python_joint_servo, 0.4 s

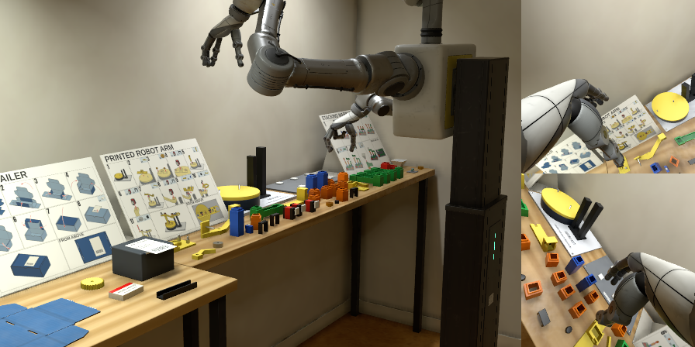R joints 17 60 -36 140 31 -79 42, 501 -262 178, 3 -10 -99, 93 37 -1, 63, tips 12 13 134, 26 93 135, 6 91 135, -11 44 72. L joints 53 80 -10 124 82 -100 50, 555 383 527, 0 0 -100, -100 0 0, 104, tips 9 10 133, 25 -112 135, 6 -113 135, -11 -113 131. Torso joints 802. Base. Camera -758 2057 604, 57 -80 -20, -82 -58 0
right.servo_j([0.305, 1.044, -0.620, 2.450, 0.534, -1.370, 0.739])
right.gripper.move(0.063)
right.move_thumb(0.012, 0.013, 0.134)
right.move_index(0.026, 0.093, 0.135)
right.move_middle(0.006, 0.091, 0.135)
right.move_ring(-0.011, 0.044, 0.072)
left.servo_j([0.918, 1.399, -0.177, 2.158, 1.426, -1.749, 0.867])
left.gripper.move(0.104)
left.move_thumb(0.009, 0.010, 0.133)
left.move_index(0.025, -0.112, 0.135)
left.move_middle(0.006, -0.113, 0.135)
left.move_ring(-0.011, -0.113, 0.131)
torso.move(0.802)
base.move(0.000, 0.000, 0.000)

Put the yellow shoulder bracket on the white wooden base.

right.servo_j([0.151, 0.964, -0.666, 2.268, 0.201, -1.365, 0.845])
right.gripper.move(0.052)
right.move_thumb(0.013, 0.016, 0.134)
right.move_index(0.026, 0.086, 0.135)
right.move_middle(0.006, 0.084, 0.135)
right.move_ring(-0.011, 0.044, 0.071)
left.servo_j([0.918, 1.398, -0.179, 2.158, 1.424, -1.749, 0.867])
